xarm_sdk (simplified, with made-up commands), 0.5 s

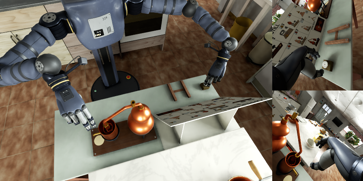R 601 -232 318, 38 0 -93, 91 17 37, 65, tips 15 7 124, 24 87 125, 6 86 125, -10 40 66, -21 39 59. L 586 460 76, 14 2 -99, -49 87 -5, 45, tips 15 -17 124, 24 -76 125, 6 -77 125, -10 -40 66, -21 -39 59. Camera 854 -148 834, -46 21 -86, 45 89 -2
right.set_servo_cartesian([601.5, -231.6, 318.0, 158.2, 3.6, 98.8])
right.set_gripper_position(572)
right.move_thumb(15.1, 6.7, 124.3)
right.move_index(24.1, 86.7, 125.0)
right.move_middle(6.4, 86.0, 124.8)
right.move_ring(-9.8, 40.3, 66.2)
right.move_little(-21.0, 39.3, 59.2)
left.set_servo_cartesian([586.3, 460.3, 75.7, -177.2, 7.5, -150.4])
left.set_gripper_position(396)
left.move_thumb(14.7, -16.5, 124.0)
left.move_index(24.0, -75.9, 125.1)
left.move_middle(6.2, -76.5, 125.0)
left.move_ring(-9.9, -40.4, 66.0)
left.move_little(-21.3, -39.3, 59.2)

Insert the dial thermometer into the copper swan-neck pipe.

right.set_servo_cartesian([601.6, -231.4, 318.0, 158.2, 3.6, 98.8])
right.move_thumb(15.2, 6.8, 124.3)
right.move_index(24.1, 86.9, 125.0)
right.move_middle(6.4, 86.1, 124.8)
right.move_little(-20.8, 39.3, 59.2)
left.set_servo_cartesian([585.2, 460.2, 38.5, -177.2, 7.5, -149.9])
left.set_gripper_position(300)
left.move_thumb(15.3, -21.8, 123.5)
left.move_index(23.7, -73.1, 125.2)
left.move_middle(6.2, -73.1, 124.9)
left.move_ring(-10.0, -40.3, 65.4)
left.move_little(-21.0, -39.3, 59.1)
